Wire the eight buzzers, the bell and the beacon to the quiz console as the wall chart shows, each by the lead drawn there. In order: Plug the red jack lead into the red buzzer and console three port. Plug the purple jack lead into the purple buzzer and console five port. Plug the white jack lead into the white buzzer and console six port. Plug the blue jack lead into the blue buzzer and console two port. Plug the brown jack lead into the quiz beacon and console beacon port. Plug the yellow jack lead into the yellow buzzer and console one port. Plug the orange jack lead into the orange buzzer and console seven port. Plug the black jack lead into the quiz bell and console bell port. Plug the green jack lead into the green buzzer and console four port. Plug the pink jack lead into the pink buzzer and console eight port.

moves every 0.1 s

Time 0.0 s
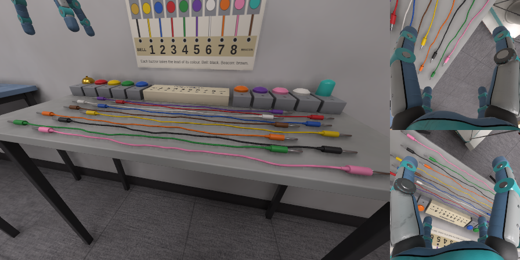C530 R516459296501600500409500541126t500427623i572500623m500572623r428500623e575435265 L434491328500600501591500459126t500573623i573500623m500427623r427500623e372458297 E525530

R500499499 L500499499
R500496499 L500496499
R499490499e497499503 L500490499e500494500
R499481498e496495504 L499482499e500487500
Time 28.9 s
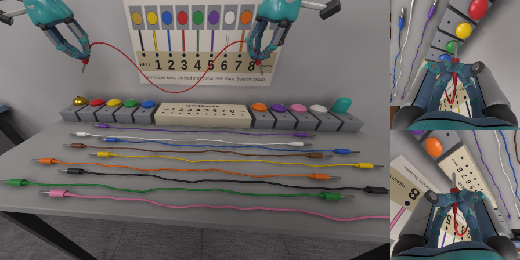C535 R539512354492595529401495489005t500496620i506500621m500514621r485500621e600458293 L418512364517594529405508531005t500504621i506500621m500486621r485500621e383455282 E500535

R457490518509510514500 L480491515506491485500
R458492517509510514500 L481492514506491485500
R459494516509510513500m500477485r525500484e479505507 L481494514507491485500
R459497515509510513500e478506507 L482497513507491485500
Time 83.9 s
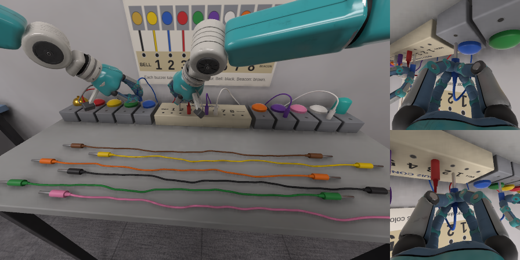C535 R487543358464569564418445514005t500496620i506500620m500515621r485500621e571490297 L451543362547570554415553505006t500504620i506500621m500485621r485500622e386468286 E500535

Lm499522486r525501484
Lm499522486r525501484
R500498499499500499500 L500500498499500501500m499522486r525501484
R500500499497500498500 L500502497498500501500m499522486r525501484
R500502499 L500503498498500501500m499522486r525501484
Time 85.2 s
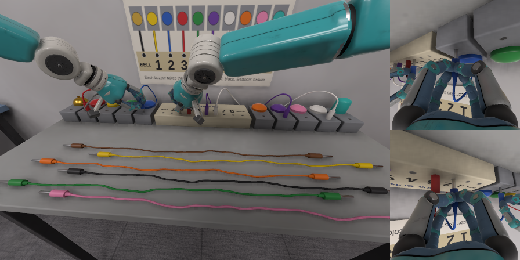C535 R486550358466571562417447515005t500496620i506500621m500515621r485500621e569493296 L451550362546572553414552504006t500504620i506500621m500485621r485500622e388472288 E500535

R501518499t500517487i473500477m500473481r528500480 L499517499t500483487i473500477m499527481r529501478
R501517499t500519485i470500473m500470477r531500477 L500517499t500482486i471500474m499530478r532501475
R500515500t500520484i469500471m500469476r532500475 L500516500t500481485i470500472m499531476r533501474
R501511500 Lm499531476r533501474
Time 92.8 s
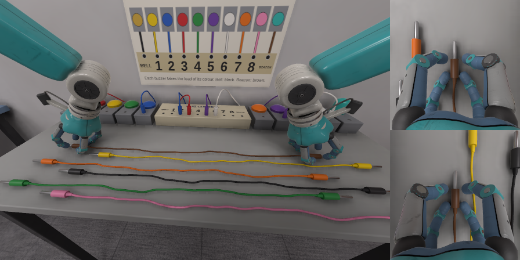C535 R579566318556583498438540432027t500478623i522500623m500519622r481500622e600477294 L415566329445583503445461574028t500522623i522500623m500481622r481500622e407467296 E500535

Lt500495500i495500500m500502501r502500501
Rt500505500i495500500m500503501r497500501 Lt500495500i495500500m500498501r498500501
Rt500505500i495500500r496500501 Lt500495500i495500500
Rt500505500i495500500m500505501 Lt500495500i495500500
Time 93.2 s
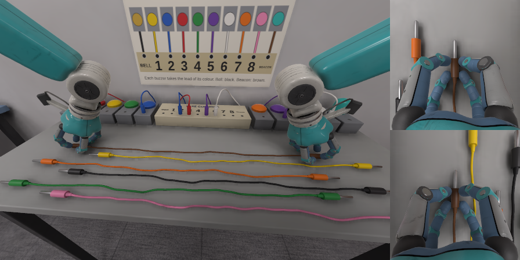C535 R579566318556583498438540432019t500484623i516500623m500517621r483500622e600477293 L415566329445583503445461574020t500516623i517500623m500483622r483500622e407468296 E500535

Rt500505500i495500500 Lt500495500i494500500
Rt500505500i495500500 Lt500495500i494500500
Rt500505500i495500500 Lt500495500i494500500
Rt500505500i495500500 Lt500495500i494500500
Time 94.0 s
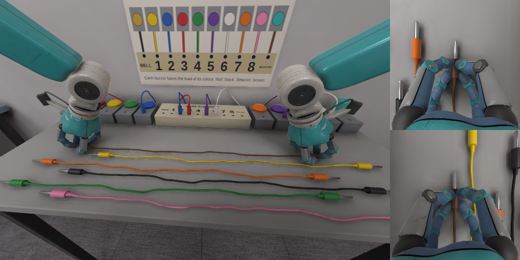C535 R579566318556583498438540432012t500491622i511500623m500516621r484500621e600477293 L415566328444583503445461574013t500510622i511500623m500483621r484500621e407468296 E500535

R500492499m500497499r504500499 L500492499
R498484500m500494497r506500497 L502483499
R497477500t500504498i493500496r507500497 L503477499t500496498i493500496m500507497r507500497
R496476499i492500496m500493496r508500496 L504476499t500495498i492500496m500508496r509500496e501482498
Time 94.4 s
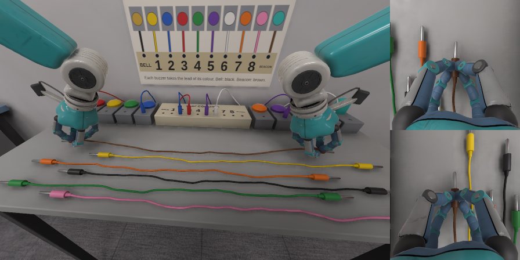C535 R579559318556583498438540432010t500493621i507500621m500516621r484500621e601473293 L416559328445583503445461574010t500507621i507500621m500484622r483500622e406463295 E500535

R496479499t500505498i491500495m500492496r509500496 L504479499t500495497i491500495m500510495r510500495
R497486499t500506497i490500494m500491495r511500495 L503486499t500494497i490500494m500511495r511500495
Ri489500493m500490495r512500494 Lt500494496i489500493m500512494r512500494
Rt500507496i488500493m500488495r513500494 Lt500493496i488500493m500513494r513500494
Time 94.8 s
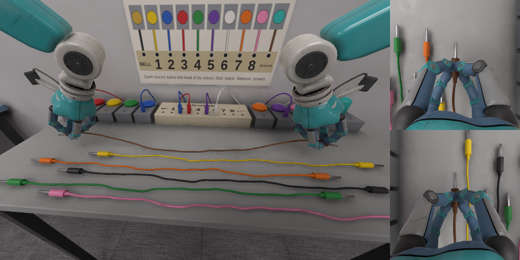C535 R577554318556583498438540432008t500494621i506500621m500516621r484500621e602469293 L417554328444583503445461574009t500506621i506500621m500484621r484500622e406458295 E500535

Rt500507495i487500492m500487494r514500493 L500499500i487500492m500514493r514500493
Rt500508495i486500491m500486493r515500492 Lt500492495i486500491m500515492r516500492
Rt500509494i485500490m500485491r516500491 Lt500491494i485500490m500516491r517500491
Rt500509494i484500489m500484491r517500490 Lt500490494i484500489r518500490
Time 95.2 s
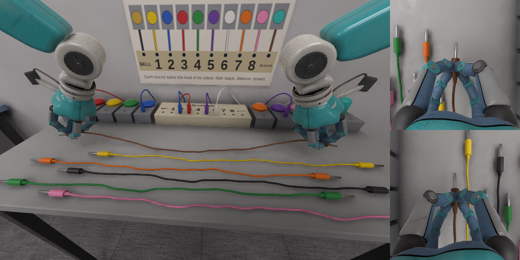C535 R577554318556583498438540432007t500495620i506500620m500515621r485500621e602469293 L417554328444583503445461574008t500506620i506500621m500485621r485500621e406458295 E500535

R500500499t500510493i483500488m500483490r518500489 Lt500490493i483500488m500518489r519500489
Rt500511493i482500488m500482490r519500489 Lt500489493i482500487m500519489
Ri481500487m500481489r520500489 Lt500488492i481500486m500520488r521500488
Rt500512492i480500485m500480488r521500487 Li480500485m500521487r522500487
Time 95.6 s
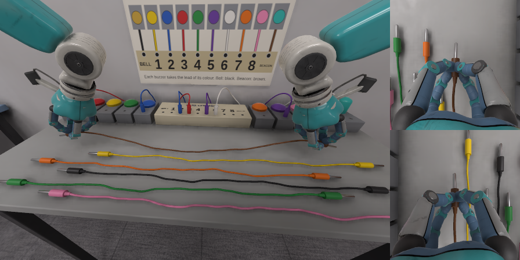C535 R577554318556583498438540432007t500495620i506500620m500515621r485500621e602469293 L417554328444583503445461574007t500505620i506500620m500485621r485500621e406458295 E500535

Ri479500484m500479487r522500486 Lt500487491i479500484m500522486r523500485
R502496500500500501500t500513491 L502496499501499499500i478500484
R504492500501501502500 L507492500501498498500
R507485501503503504500 L515485501502497496500r523500485
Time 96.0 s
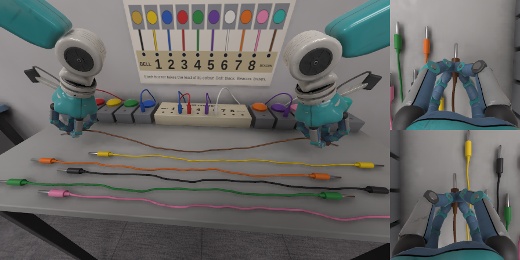C535 R578553318554584498437539433006t500495620i506500620m500515621r485500621e603468292 L419552328446584503443461572007t500505620i505500620m500485621r485500621e406457295 E500535

R510477502504505507500 L523478501503495493500
R514470503505506509500e526476484 L530471502505493490500i478500483e499492499
R516464504507508511500e529473478 L536465503506492489500e503479497
R518461505507509512500 L540461503506492487500
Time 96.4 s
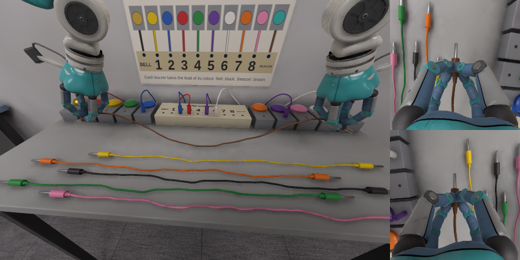C535 R584540320542591500425535444006t500495620i506500620m500515621r485500621e614459285 L433540330459591505431465563007t500505620i505500620m500485621r485500621e406451294 E500535

R520461505507508512500 L542461503506492487500
R519461505507508512500 L541462503506491487500
R518461505507509512500 L541462504506491487500
R520464507507509512500 L542465506506491487500e510485498
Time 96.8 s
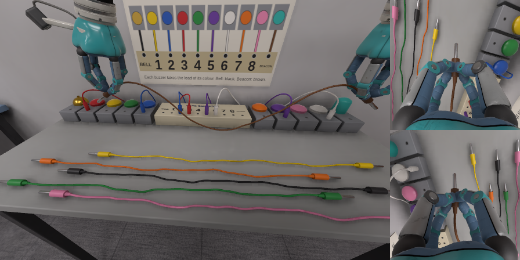C535 R592524323525597506413525457006t500495620i506500620m500515621r485500621e627451272 L451524332476597509417475551007t500505620i505500620m500485621r485500621e408443292 E500535

R520469510507508512500 L543470509506491487500
R521475514507508512500 L545476513506490487500
R521481518508509513500 L547481517506490486500
R522486521508509513500 L547485520507491486500e522502506
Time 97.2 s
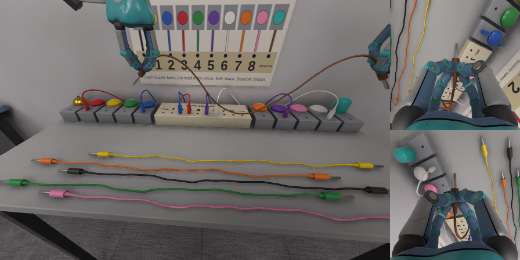C535 R600515330507599515405511471006t500495620i506500620m500515621r485500621e633448262 L471514339494599515407489536007t500505620i505500620m500485621r485500621e415440293 E500535

R523488523508509513500 L548488522507491486500e525504506
R523489524508509513500 L549489523507490486500e528506506
R523490524508510513500 L549490523507490486500t500485489i477500481m500524484r525500483
R522490524508509513500 L548489523507491486500t500483487i474500478m500527481r528500480
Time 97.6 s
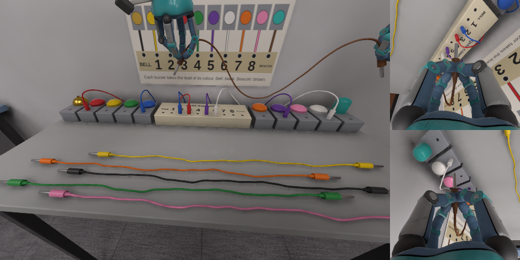C535 R610511341491596526401495485006t500495620i506500620m500515621r485500621e636450259 L493510349511596526403506522006t500505620i505500620m500486621r485500621e427443296 E500535

R522490523508509513500 L547489523507491486500t500481485i471500474m500530477r531500476
R522491522508509513500 L547490522507490486500t500480484i470500472m500531476r532500475
R522493521508509513500 L548492520508490485500e533508500
R521496519508509513500 L548495518508490485500t500481485
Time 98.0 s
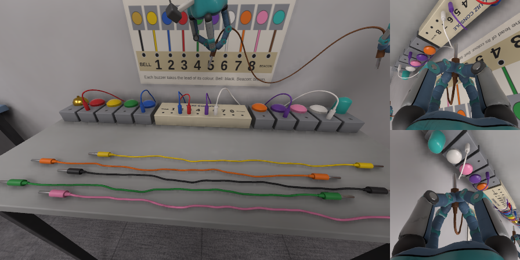C535 R619507352477589539403476497006t500495620i506500620m500515621r485500621e637453259 L514507359527589538404525509004t500504619i505500620m500486621r485500621e440448297 E500535

R521498518508510514500 L547497517508490485500
R520502516508510513500 L544501515507490486500
R518505513508509513500e502511500 L541505512507491486500
R515509510507508511500e502512500 L535512509506492488500
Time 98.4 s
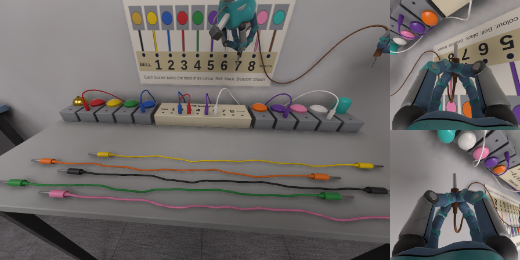C535 R627509359466578552410457506006t500495620i506500620m500515621r485500621e637458259 L533509366538578551410544499004t500503619i505500620m500486621r486500621e455455295 E500535

R512514506505506508500e501512500 L527519506505494491500
R508521502504504505500 L518529502504496494500
R504527498502502503500 L509538498502498496500t500486490i475500480m499525483r525500482
R500529493 L502539493t500489492i478500483m499522486r523501485
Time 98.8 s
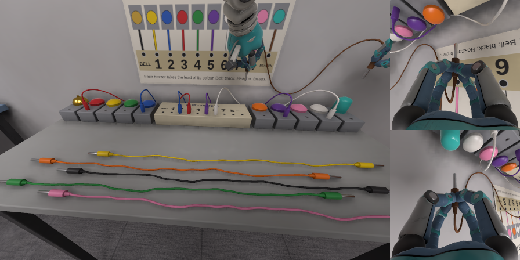C535 R630519360464574557413451509006t500495620i506500620m500515621r485500621e638463259 L539522367541572556414551496005t500504619i505500620m500486621r485500621e463465293 E500535

R499529488 L499537487
R499525483 L499531483
R499523480 L498525481
R498522482 L498519482
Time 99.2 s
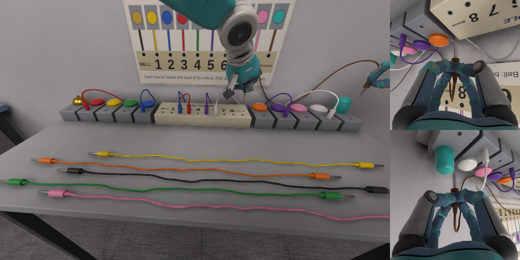C535 R629531353464574557414451509006t500495620i506500620m500515621r485500621e641467255 L539535360541572556414551496006t500504620i505500620m500486621r485500621e461470294 E500535

R499522485 L498515485
R499522489 L499512489
R499520493 L499509493
R499516496r523500486e499506501 L500507496
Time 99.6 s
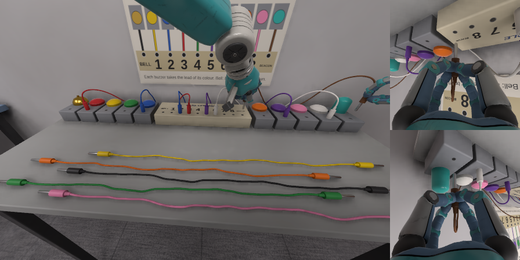C535 R629540349464574557414450509006t500495620i506500620m500515621r485500621e642471252 L539541356541572556414551496006t500504620i505500620m500486621r485500621e460471294 E500535

R500510498 L500504498
R500505499 L500501499
hold
hold
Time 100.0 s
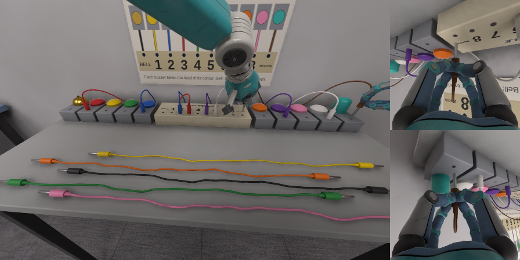C535 R629543349464574557414451509006t500496620i506500620m500515621r485500621e642473253 L539542356541572556414551496006t500504620i505500620m500486621r485500621e461472294 E500535

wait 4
R500497500
hold
R500498499
hold
R500499499 L500499499
